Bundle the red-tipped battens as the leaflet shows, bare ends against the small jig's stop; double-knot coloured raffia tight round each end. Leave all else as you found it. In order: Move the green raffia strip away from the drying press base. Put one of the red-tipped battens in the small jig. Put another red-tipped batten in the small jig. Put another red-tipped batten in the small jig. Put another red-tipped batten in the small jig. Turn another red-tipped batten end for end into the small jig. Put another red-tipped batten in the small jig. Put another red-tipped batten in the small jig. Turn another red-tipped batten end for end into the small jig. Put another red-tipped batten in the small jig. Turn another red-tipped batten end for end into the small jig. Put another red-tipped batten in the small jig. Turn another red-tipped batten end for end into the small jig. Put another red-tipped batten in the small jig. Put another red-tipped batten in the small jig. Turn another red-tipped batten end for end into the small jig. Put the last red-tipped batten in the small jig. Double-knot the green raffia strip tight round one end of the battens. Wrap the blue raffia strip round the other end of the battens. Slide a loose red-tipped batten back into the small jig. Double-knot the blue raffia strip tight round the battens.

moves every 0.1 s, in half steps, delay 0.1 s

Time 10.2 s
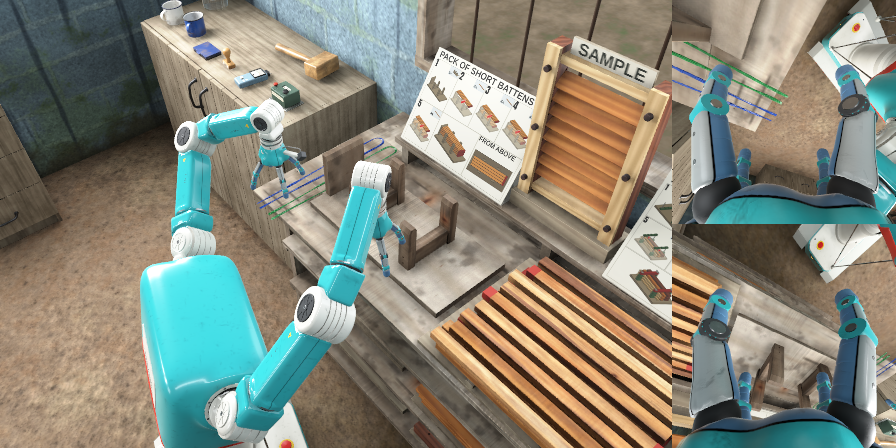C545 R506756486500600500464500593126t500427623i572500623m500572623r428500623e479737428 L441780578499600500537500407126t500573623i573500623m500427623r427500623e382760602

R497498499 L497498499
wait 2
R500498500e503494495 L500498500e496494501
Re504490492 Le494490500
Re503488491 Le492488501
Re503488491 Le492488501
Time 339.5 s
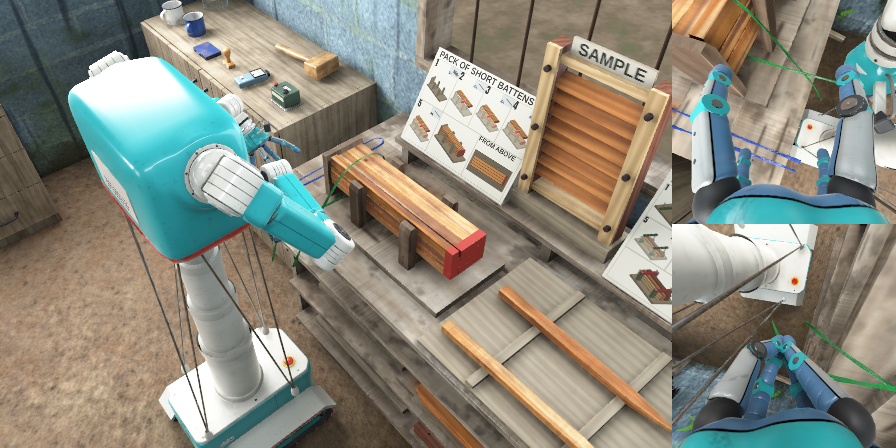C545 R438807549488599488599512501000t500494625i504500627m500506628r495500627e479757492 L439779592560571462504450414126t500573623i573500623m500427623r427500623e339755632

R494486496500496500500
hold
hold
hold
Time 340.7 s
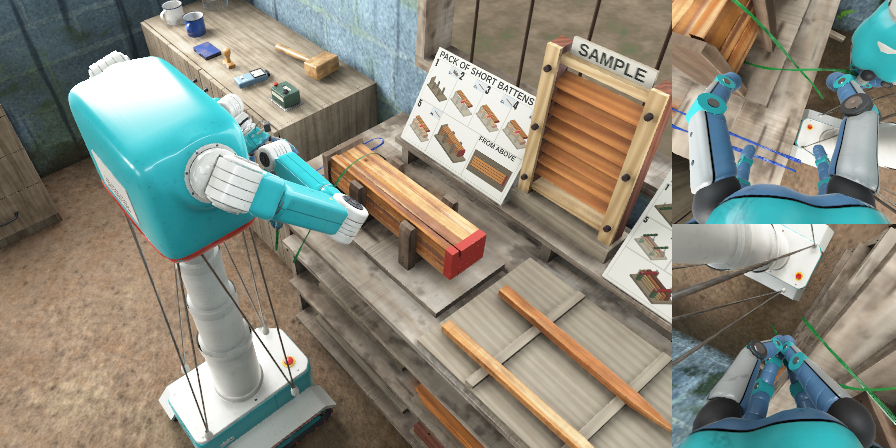C545 R440796551491598481595514528000t500494625i504500627m500506628r495500627e488746503 L439779592560571462504450414114t500564624i563500624m500436624r436500624e339755632

R523448518494450502500e524436547 Lt500494500i489500500m500511500r511500500
R525460511498450501500 Lt500495500i488500500m500512500r512500500
R527472504503450501500 Lt500494500i487500500m500513500r512500500
R528480497507450502500 Lt500493500i488500500m500512500r512500500
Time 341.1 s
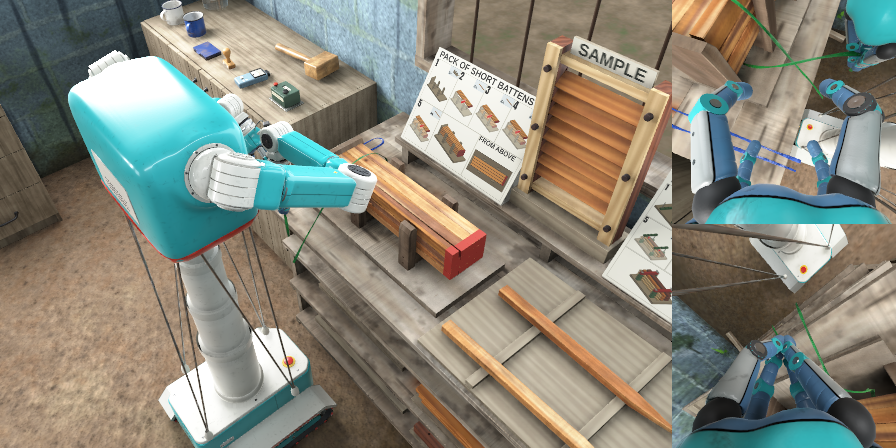C545 R447785554499597476575517564000t500494625i504500627m500506628r495500627e495732513 L439779592560571462504450414091t500555623i549500623m500451623r450500623e339755632

R528484495511450501500 Lt500492500i488500500m500512500r512500500
R528486495511450501500 Lt500492500i488500500m500512500r512500500
R530486495509450503500 Lt500491500i488500500m500512500r512500500
R530486495508450504500 Lt500490500i488500500m500512500r512500500
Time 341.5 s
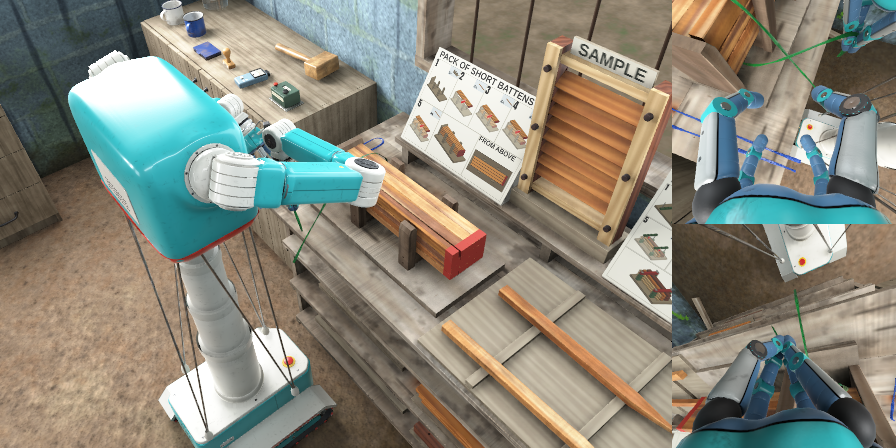C545 R453783554505598483549513586000t500494625i504500627m500506628r495500627e500725511 L439779592560571462504450414071t500547623i537500623m500463623r462500623e339755632

R528486495508452506500 Lt500488500i495500500m500505500r505500500
R528486495508452506500 Lt500488500i495500500m500505500r505500500
R530486495508450506500 Lt500488500i497500500m500503500r504500500
R530486495506450506500 Lt500498500i494500499m500506499r506500499
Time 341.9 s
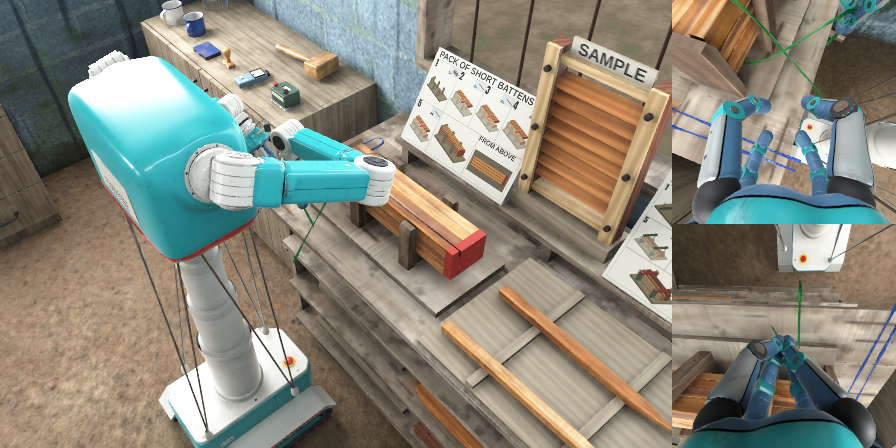C545 R460780553506600492509507599000t500494625i504500627m500506628r495500627e505720506 L439779592560571462504450414046t500532623i527500623m500473623r472500623e339755632

R530486495507450508500 Lt500496498i489500497m500511497r511500497
R528488495507450508500e519484462 Lt500498500i499500500m500501500r502500500
R528488497507450508500 Lt500494499i496500499m500504499r504500499
R529490499507450508500 Lt500499501i505500502m500495502r496500502
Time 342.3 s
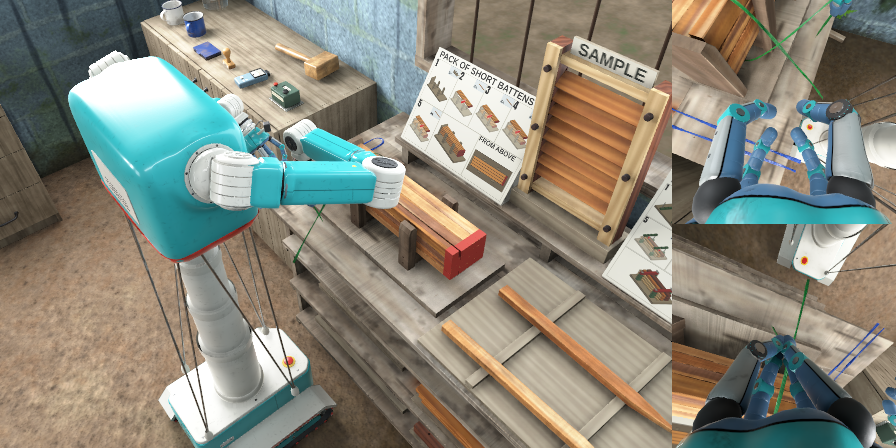C545 R467777552502600499471501596000t500494625i504500627m500506628r495500627e510715498 L439779592560571462504450414034t500527623i521500622m500479622r479500622e339755632

R530494501509452508500 Lt500499500i504500501r496500501
R528496502511452507500 Li504500501m500496501
R527498500512450505500
R527498500514450504500
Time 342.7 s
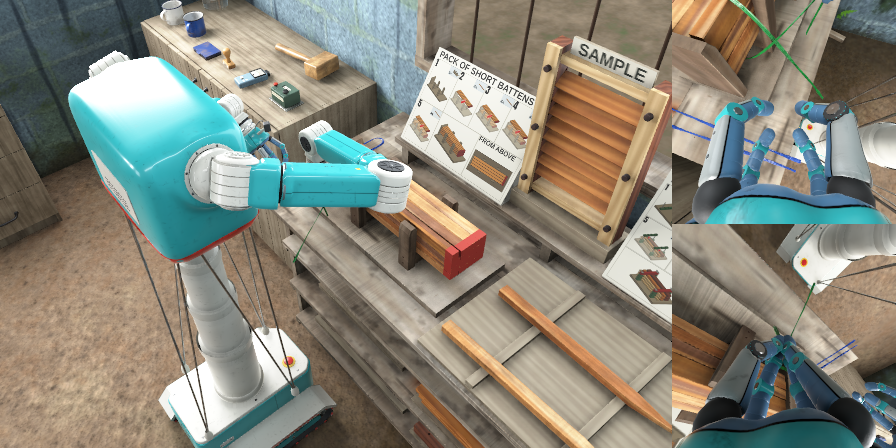C545 R473776553495600506439493579000t500494625i504500627m500506628r495500627e513711490 L439779592560571462504450414036t500525623i524500623m500475623r476500623e339755632

R528498502514452504500
R528498503516452503500
R530498501515452501500
R530498501517452501500
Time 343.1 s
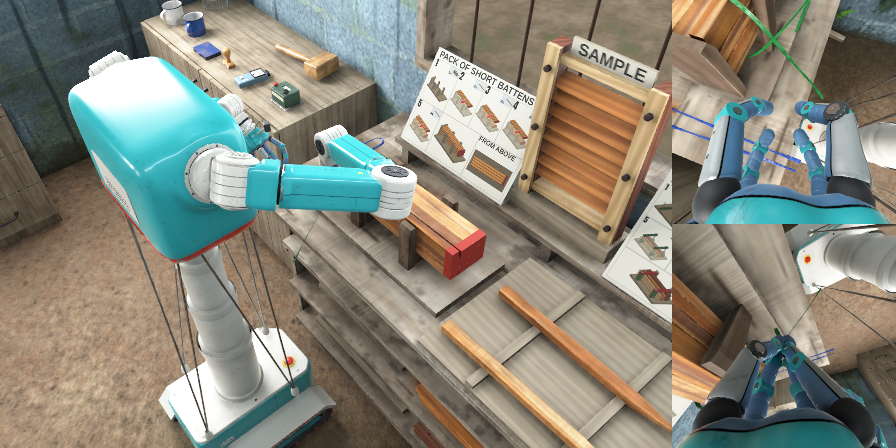C545 R479777553489598514415484550000t500494625i504500627m500506628r495500627e515708483 L439779592560571462504450414037t500525623i525500623m500475623r475500623e339755632

R528500502520456502500
R524506503528478510500
R520512502535502516500 L499498498499498498500
R517514501538518519500 L509506495497496490500
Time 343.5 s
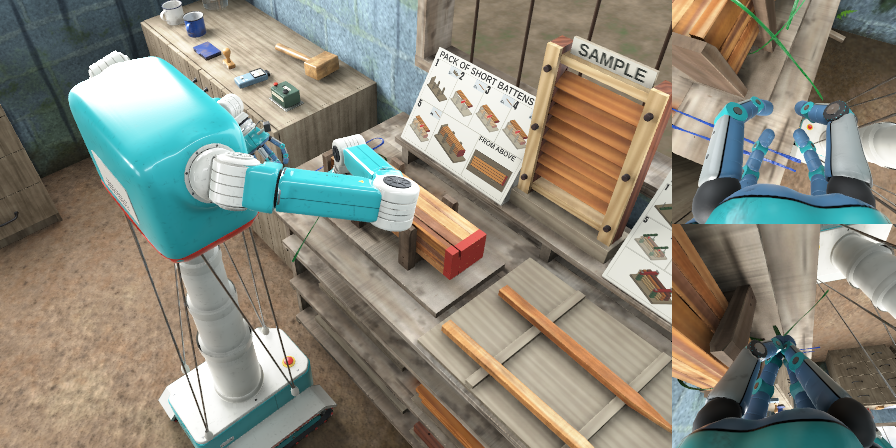C545 R484777554482595525406476526000t500494625i504500627m500506628r495500627e515707474 L439779592560571462504450414037t500525623i525500623m500475623r475500623e339755632

R513516502538526521500 L518512492493494483500
R510520505539526523500 L522516491489492480500
R506526506539522523500 L522516491489492480500
R502530506540516525500 L522516491489492480500
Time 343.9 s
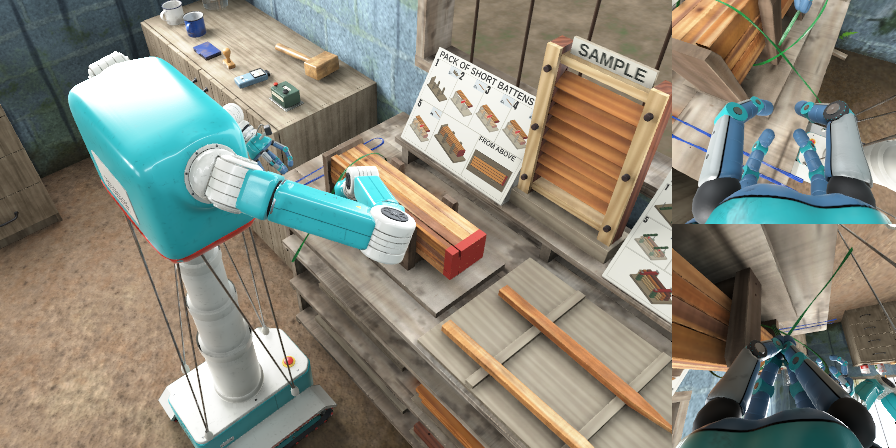C545 R488782556475578558418451530000t500494625i504500627m500506628r495500627e511714459 L443782590569560461502444417037t500525623i525500623m500475623r475500623e337758627

R502534506540514525500 L520516491489492480500
R504532507536512520500e455574464 L522516491489492480500
R502524506528510514500e443584468 L522516491489492480500
R501512502516506510500e459556477 L513510494494496487500
